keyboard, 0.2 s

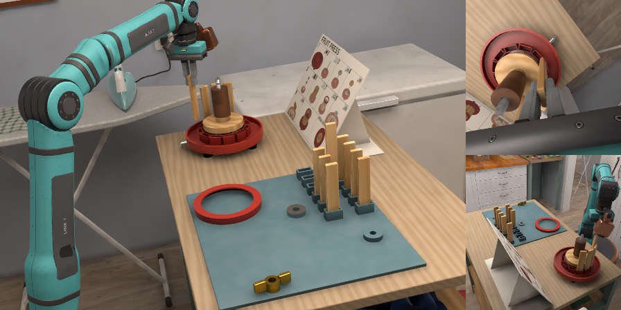R -194 601 1807, 0 100 0, -94 0 33, 10. Base. Camera 820, -5 43 90, 99 11 0

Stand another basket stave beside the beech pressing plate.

> d5 f13 w7 x10
